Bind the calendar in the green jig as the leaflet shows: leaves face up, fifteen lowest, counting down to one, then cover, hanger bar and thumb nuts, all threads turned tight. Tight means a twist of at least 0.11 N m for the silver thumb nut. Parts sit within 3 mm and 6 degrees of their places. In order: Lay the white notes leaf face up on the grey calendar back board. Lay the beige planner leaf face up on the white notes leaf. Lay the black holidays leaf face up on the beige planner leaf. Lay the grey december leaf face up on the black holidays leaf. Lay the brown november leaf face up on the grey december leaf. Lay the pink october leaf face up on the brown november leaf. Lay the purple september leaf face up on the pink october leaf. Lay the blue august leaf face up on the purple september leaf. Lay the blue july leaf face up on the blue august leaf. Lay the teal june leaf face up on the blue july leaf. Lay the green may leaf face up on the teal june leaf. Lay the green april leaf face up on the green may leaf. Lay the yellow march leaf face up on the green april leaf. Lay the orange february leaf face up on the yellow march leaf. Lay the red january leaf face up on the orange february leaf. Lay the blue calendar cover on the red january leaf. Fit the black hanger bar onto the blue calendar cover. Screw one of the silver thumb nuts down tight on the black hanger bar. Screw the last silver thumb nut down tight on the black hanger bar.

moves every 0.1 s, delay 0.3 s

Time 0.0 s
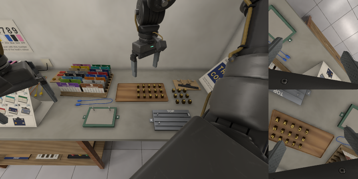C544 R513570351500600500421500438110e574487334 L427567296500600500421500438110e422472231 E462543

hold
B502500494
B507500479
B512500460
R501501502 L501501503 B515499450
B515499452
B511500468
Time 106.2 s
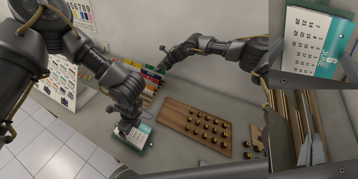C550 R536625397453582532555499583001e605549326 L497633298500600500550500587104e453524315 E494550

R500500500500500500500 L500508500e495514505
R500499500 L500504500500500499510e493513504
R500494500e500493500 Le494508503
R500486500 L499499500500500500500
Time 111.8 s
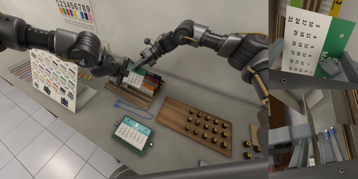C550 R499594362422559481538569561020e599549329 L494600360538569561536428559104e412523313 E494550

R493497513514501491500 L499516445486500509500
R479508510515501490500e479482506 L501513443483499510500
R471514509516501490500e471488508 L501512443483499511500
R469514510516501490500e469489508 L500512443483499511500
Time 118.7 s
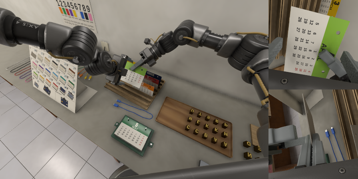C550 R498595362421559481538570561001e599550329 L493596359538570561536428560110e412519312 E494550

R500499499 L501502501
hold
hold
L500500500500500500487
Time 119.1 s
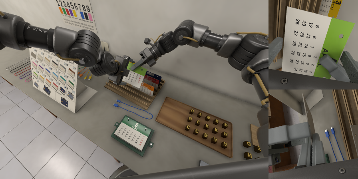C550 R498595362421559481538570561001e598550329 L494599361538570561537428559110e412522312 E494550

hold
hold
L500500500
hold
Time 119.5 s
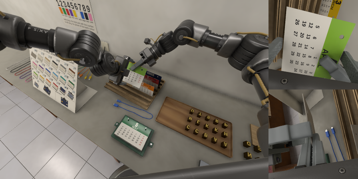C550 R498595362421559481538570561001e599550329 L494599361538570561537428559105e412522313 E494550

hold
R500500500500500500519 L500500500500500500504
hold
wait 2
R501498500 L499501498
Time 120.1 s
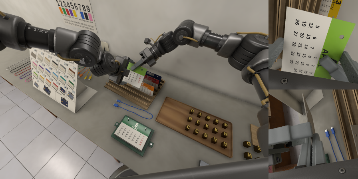C550 R498595362421559481538570561013e599550329 L494599361538570561537428559104e412522313 E494550

R510492502 L496508491
R519486507501500500500 L492516481498500501500
R524485518505500497500 L493521466494500504500e506498501
R521487532510501495500 L494523451488500508500e519486500
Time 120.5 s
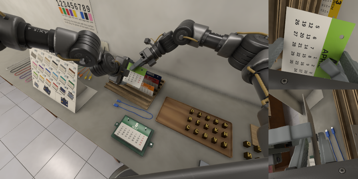C550 R499594363421559481538570561020e599549328 L494600360538570561537428559104e412522313 E494550

R510497538514501492500 L498516445486499509500e529478499
R498508540516501490500 L500514443484499510500e533479499
R490513540516501489500 L501512444483499511500e534480499
R488515541516501489500 L501512443482499511500e536483498
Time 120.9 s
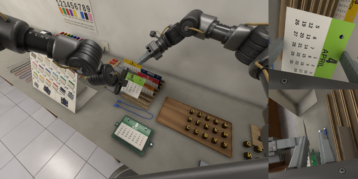C550 R507590373425565488542560568020e598541328 L492608344533579552541438567104e417519313 E494550

R489515541516501489500 L501512443483499510500e535486497
R490514541517501489500 L502511442483499510500
R490513541517501490500 L501511442483499511500
R489514541517501490500 L501511442483499511500
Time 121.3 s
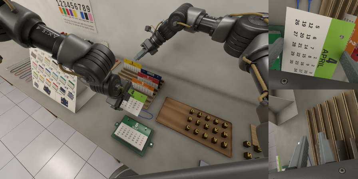C550 R503595388435576504549538578020e584536332 L492612322520592533547461579104e430513312 E494550

R489519540517501490500 L501513443483499510500
R490523538516501490500 L501516445484500509500e532508501
R493527528512501493500 L501520459488500507500
R495525516507501496500 L501522476492500504500
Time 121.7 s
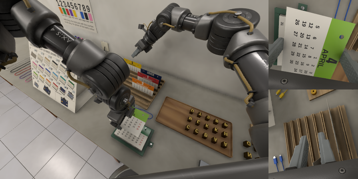C550 R499600405446581522553513583020e568536334 L493617300507599512550486586104e443512312 E494550

R498521506503501498500 L501518489496499502500
R499513503 L500511497
R499507500 L500505499
L500502499
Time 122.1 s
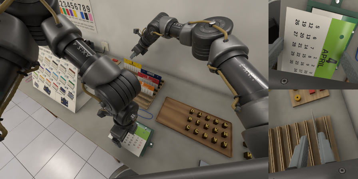C550 R497609412452582531555500584020e560542334 L493625289500600500550500587104e451518313 E494550

hold
hold
hold
R500508501 L503502510
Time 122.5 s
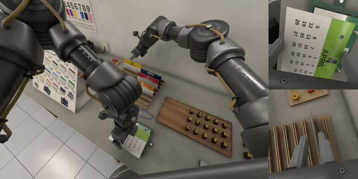C550 R497611412452582531555500584020e560543334 L493626288500600500549500587104e452520314 E494550

R501517501499500501500 L507504519
R500526501 L509506523499500500500
R500528501 L508506521
R500524500 L505506515
R500517499 L503506508
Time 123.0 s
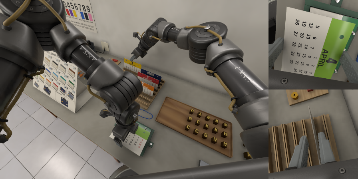C550 R498615413452582531555501584020e559547335 L495627293500600500549500587104e451522315 E494550

R500509499 L501507502
R500505500500500500480 L500507500
R501502501 L500507500
L500507500
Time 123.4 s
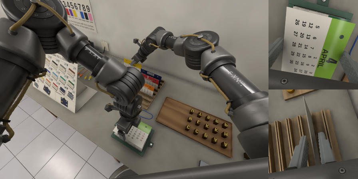C550 R497624413451582531555501584020e558552334 L497630298500600499549501587104e450524315 E494550

L500508499
L500509499
R500500500 L500509500
L500509500
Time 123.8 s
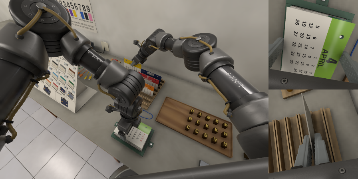C550 R497625413451582530555502584002e558553334 L497633298500600499550501587104e451527316 E494550

L500506500
R500499500 L500503500500500500510
R500493500
R500485500
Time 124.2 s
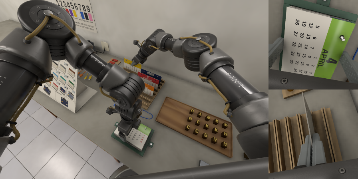C550 R497625413451582530555502584001e558553334 L497637298500600499550501587104e452530317 E494550

R500471500
R500460500
R500452500
R500452499 L500499499
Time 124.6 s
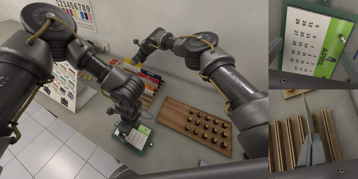C550 R497621413451582530555501584001e559549334 L497637298500600499550501587110e452530317 E494550

R500453497499500500500 L500491500e501490497
R500456494498500501500 L500481501501501499500e497480495
R500467482494499504500 L499466509503501498500
R500481471489499506500 L498456518507500496500
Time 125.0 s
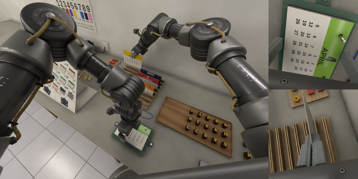C550 R498604413451582531555501584001e560537334 L497637298500600499550501587110e452529317 E494550

R500494463486499508500 L496456532511500493500
R500500462486499509500 L495464543515500491500
R500504461486499509500 L494470550517501490500
R500504462485499509500 L494471550518501490500e466484493
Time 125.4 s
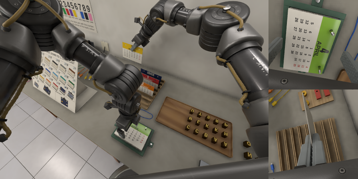C550 R497592405447581523554512583001e567531333 L496623303504600506550493586110e445516313 E494550

R500504461485499509500 L494471550518501489500e465487493
R501503461485499509500 L493470549518500489500e464492493
R501504461486499509500 L493469550518500489500
R500504462486499509500 L493469549518500490500
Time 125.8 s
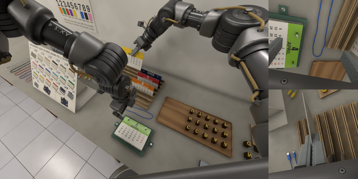C550 R498593390437577507551534579001e580535332 L494611321517595527548468581110e431509310 E494550

R500503461485499509500 L494469551519501489500
R501502463485499509500 L496473549518501490500e467510497
R501502469488499508500 L499485541513500492500e479515501
R500502476491499506500 L504498531508500495500
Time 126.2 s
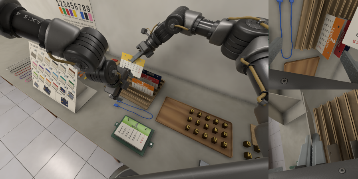C550 R498594375428569493545554571001e591543331 L491599341530582549542443570110e416510309 E494550

R500501485494500504500 L506506519
R501500491496500502500 L505507511502500499500
hold
L501502500
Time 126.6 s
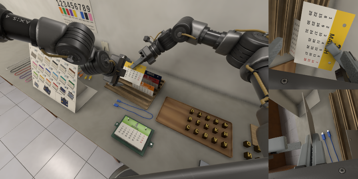C550 R498594364422561483539568563001e598550329 L491594356537570561537429560110e410516310 E494550

hold
hold
hold
L502504504
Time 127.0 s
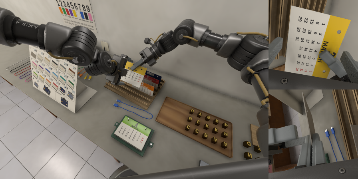C550 R498594362422559481538569561001e598550329 L492595358538569561536428559110e411517311 E494550

L505507507499500500500
L506509508
L505507506
L503505504
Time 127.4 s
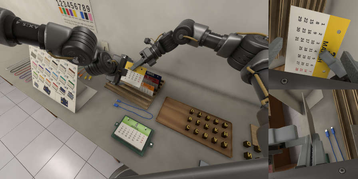C550 R498594362422559481538569561001e598550329 L493596359538569561536428559110e412519311 E494550

L501502502
R499500499
hold
L500500500500500500487
